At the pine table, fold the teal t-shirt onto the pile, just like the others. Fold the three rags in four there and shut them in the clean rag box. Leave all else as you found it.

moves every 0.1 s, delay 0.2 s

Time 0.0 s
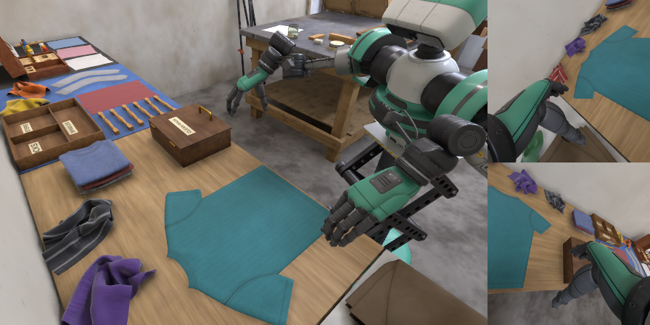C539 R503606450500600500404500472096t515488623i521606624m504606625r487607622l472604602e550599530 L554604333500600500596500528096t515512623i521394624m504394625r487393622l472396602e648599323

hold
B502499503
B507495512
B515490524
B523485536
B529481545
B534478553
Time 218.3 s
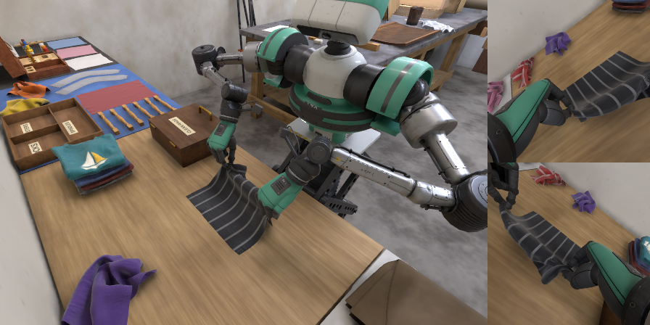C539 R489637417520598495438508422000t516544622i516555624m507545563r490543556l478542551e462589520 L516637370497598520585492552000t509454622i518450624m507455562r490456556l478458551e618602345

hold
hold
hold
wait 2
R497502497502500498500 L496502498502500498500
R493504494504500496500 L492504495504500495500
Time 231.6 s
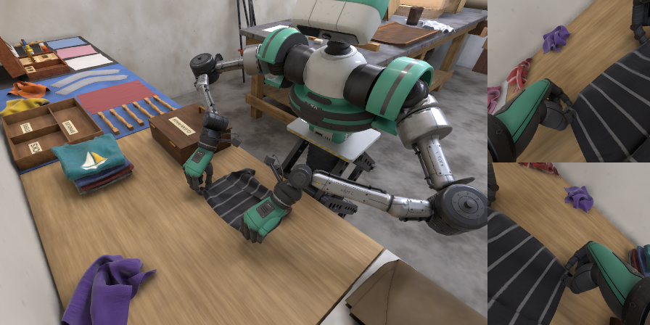C539 R468654406507600495438500421003t515533623i516560624m507542571r490540565l479538557e461596512 L507656364494600507585501552001t516464623i516438625m506458571r490460562l479461557e612610348

Rt501513497i502490497m500500497r500500497l500501498 Lt501486496i502516495m500500497r500499498l501499498
R499503500 L500503500m500500497r500500497
Rt501514495i502488495m500500497r500500497l500500497 Lt502483493i503516493m500500497r500500497l501500497
R499503500t501516494i502485494m500500497r500500497l501500498 Lt503476489i505522489m500500497r500500497
Rt503526487i505476487m500500497l500501498 Lt505467481i507531481m500500497l500500498
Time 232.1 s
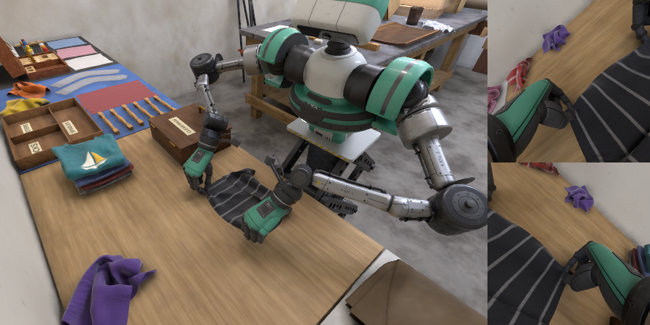C539 R468655406507600495438500421000t516539623i517555623m506543571r491540563l479540556e461596512 L507656364495600507585501552000t516460622i516445623m507457570r491460562l479461557e613610348

Rt504533482i506470482m500500497r500500497l500501498 L500503500t505466480i507532480m500500497r499500497l500500498
Rt504532483i506471483m500500497l500501498 Lt505468481i507531481m500500497l500500498
Rt504531484m500500497r499501498l500501498 Lt504469483i506530483m500500497r500499497l500499498
Rt503529485i505473485r499501498l500501498 L500503499t504472485i506528484m500499498r500499498
R500504500t503526487i505475487m500501498 Lt503474487i505526486m500499498l500499499
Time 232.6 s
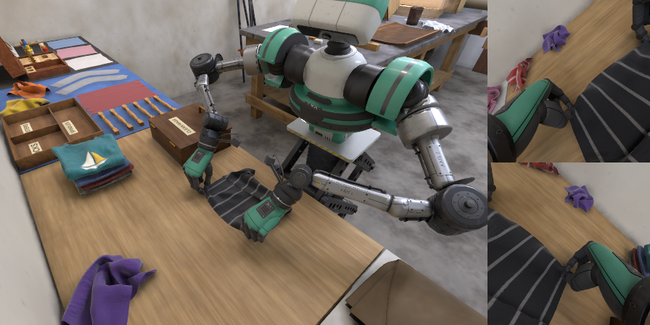C539 R468655406507600495438500421000t516540622i517555623m506543566r491540558l479541553e461596512 L507656364495600507585501552000t516458622i517445623m507457565r490460558l479461553e613611348

Rt505535480i507466479r500501499 Lt505466480i508534479r500499499l500499499
R499503500t505537477i508464476 Lt505464478i508535477m500499499
Rt505538477m500501499r500502499 L500504500t505463477i508536476r500499499l500499499
Ri508463475 Lr499498499
Rt506539476 L500503500
hold
R500504500
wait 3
R499495499 L499495498
R498486499 L497486497
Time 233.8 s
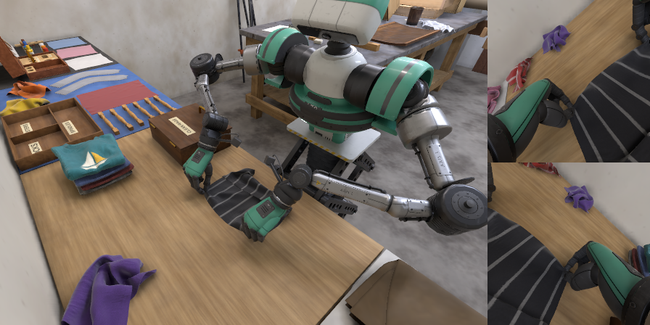C539 R468655406507600495438500421000t516541623i517555624m506545563r490543556l478542551e461596512 L507656364495600507585501552000t516457622i517445623m507455563r490457556l478458551e612611348

R496473497i508462475 L495473495
R496464495499500501500 L494465495499500501500
R494462494498500502500 L492462494498500502500
R492462493497500503500 L490463492498500502500
R489463491497500503500 L488463490497500503500
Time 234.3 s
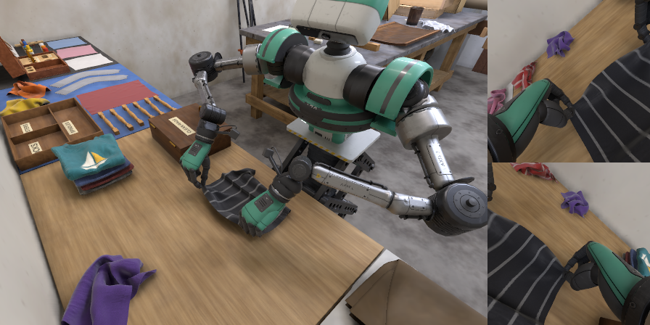C539 R466645405506600495438500421000t516541623i517555624m506545563r490543556l478542551e460593512 L505647362494600507585501553000t516457622i517445624m507455563r490457556l478458551e611608346

R487464490497500503500e497488493 L488464489497500503500
R486465488497500503500e496486493 L487464488497500503500
R485464488497500504500 L487465488497500503500e487487496
R485465488497500504500 L487465488497500503500i508536476e487486496
R485464488497500503500 L486465489497500503500
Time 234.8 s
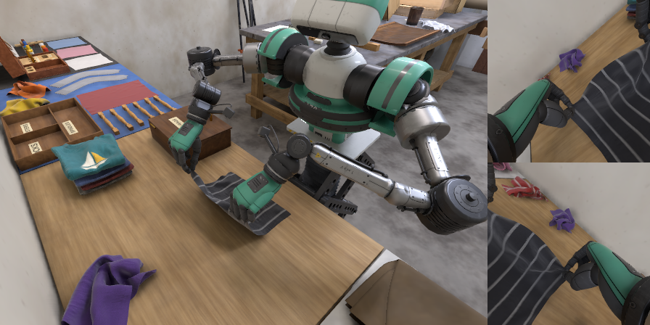C539 R461625399501599489438492422000t516541623i517555624m506545563r490543556l478542551e459587509 L499627357489599502585508552000t516457622i517446623m507455563r490457556l478458551e604603344

R486466488497500503500 L486465488497500504500
R486465488497500504500 L486465488497500504500
R486466489497500504500 L486465488497500504500
R486465489497500504500i509461474 L486465488497500504500
R485465488497500504500 L486465487496500504500
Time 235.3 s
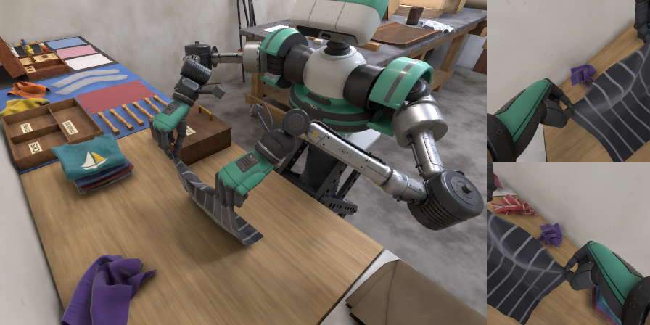C539 R453606393495599484439484422000t516542622i517555624m506545563r490543556l478542551e457581504 L492608350484599497584516552000t516457622i517446623m507455563r490457556l478458551e597597343

R485467488497500504500 L486467488497500504500
R487473490497500503500 L488473489497500503500
R491480492 L491481492498500502500
R496490496499500501500 L495490496
R499497499
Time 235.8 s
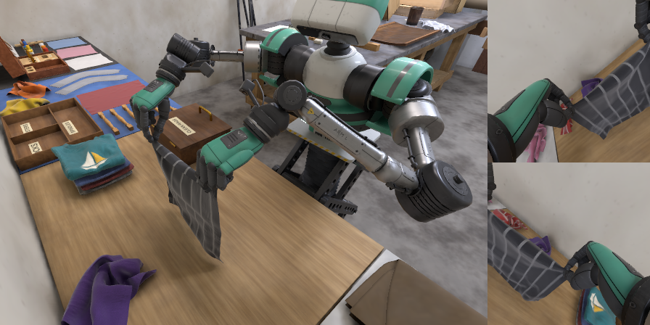C539 R445589386489597479440476423000t515543622i516556624m506545563r490543556l478542551e457577497 L484591343478597492583523550000t516457622i517446623m507455563r490457556l478458551e589590343

hold
hold
hold
hold
hold
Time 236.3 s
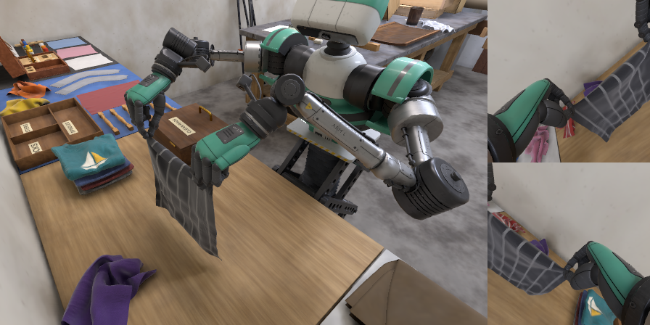C539 R444586385488597478441475424000t515543622i516556624m506545563r490543556l478542551e457576496 L483588342477597491583524550000t516457622i517446623m507455563r490457556l478458551e587589343

R501500501
hold
hold
R500500500
hold
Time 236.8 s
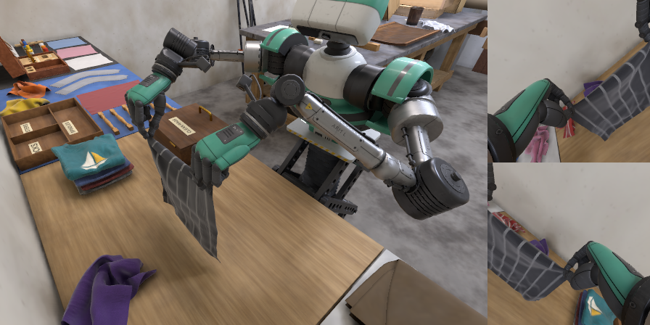C539 R444586385488597478441475424000t515543622i516556624m506545563r490543556l478542551e457576496 L483588342477597491583524550000t516457622i517446623m507455563r490457556l478458551e587589343

hold
hold
hold
hold
hold
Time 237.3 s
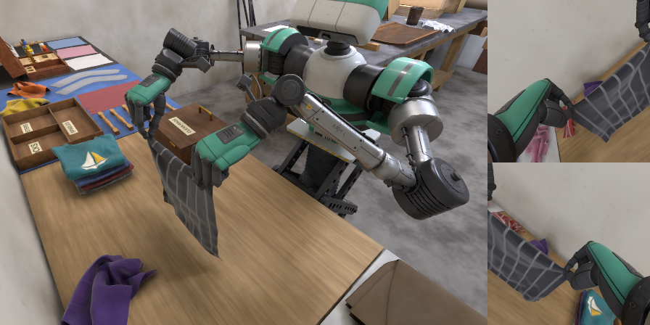C539 R444587385488597478441475424000t515543622i516556624m506545563r490543556l478542551e457576496 L483588342477597491583524550000t516457622i517446623m507455563r490457556l478458551e587589343

hold
hold
hold
hold
hold
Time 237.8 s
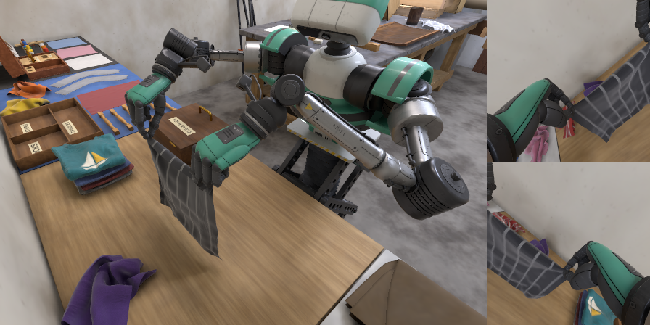C539 R444587385488597478441475424000t515543622i516556624m506545563r490543556l478542551e457576496 L483588342477597491583524550000t516457622i517446623m507455563r490457556l478458551e587589343

hold
hold
hold
R504502503 L505501504
R509505507501500499500e500498507 L510504508501499499500e508499498
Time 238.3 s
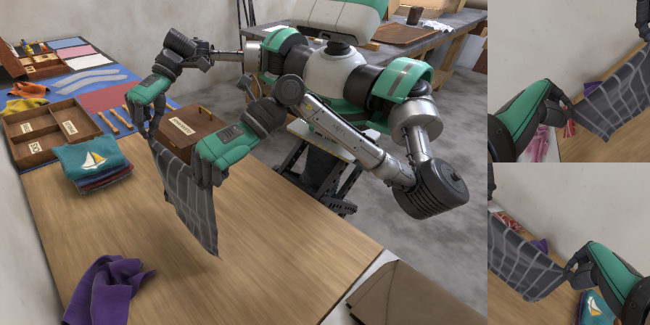C539 R444587385488597478441475424000t515543622i516556624m506545563r490543556l478542551e457576496 L483588342477597491583524550000t516457622i517446623m507455563r490457556l478458551e587589343

R514508511501501498500 L515507512
R517509514502501498500 L517510515502500498500
R518512515502500497500 L518513516502500497500
R517514514503500497500 L518514515502500497500
R516516514503500497500 L517515514503500497500
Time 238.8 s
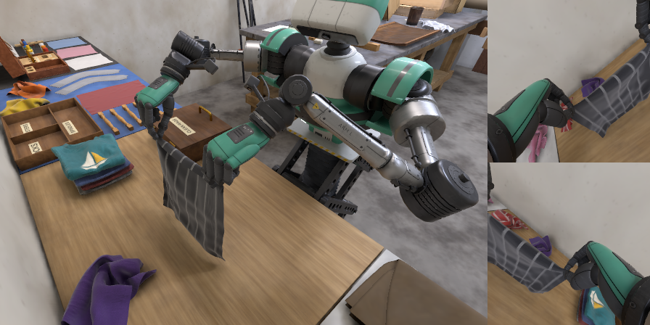C539 R449590390489597479440477424000t515543622i516556624m506545563r490543556l478542551e457576500 L488591347478597492583522551000t516457622i517446623m507455563r490457556l478458551e591590342

R516517513503500496500 L516517513503500497500
R516518513503500496500 L515519513503500497500
R516519513503500497500 L515519513503500497500
R515519513503500497500 L515519513503500496500
R515520512503500496500 L515520513503500496500
